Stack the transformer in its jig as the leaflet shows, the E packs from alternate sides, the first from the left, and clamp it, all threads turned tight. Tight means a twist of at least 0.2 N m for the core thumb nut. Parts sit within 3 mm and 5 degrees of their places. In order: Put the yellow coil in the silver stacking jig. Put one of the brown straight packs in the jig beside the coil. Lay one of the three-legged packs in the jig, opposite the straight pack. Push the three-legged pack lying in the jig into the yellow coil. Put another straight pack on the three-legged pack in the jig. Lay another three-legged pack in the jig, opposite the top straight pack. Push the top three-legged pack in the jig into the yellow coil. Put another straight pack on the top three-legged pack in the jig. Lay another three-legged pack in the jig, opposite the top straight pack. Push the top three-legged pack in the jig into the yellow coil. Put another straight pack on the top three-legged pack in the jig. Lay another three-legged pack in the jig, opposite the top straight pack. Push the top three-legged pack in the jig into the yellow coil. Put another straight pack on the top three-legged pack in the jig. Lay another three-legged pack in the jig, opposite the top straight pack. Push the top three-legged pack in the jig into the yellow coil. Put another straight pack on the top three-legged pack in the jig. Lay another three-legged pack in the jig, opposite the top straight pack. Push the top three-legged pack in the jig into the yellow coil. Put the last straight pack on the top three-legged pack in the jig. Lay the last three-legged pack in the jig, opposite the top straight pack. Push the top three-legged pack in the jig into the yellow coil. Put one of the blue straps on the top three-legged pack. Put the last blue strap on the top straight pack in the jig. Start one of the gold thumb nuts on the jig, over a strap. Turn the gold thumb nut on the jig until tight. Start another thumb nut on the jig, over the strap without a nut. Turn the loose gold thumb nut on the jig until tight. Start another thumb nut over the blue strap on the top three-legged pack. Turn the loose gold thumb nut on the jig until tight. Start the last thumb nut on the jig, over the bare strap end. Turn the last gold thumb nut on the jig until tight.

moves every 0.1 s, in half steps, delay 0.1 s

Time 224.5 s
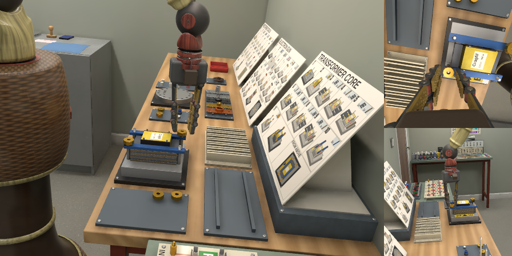C524 R504597472500600500404500472032e439447489

R497498500500380500500
R497498500502380501500
R497496500502380501500
R499496502501380498500
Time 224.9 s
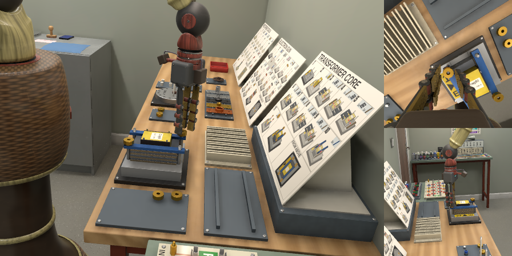C524 R504597472500600500459500409032e439447489

R499496502501380498500
R496496502500380500500
R497498500500380500500
R497504500500396500500
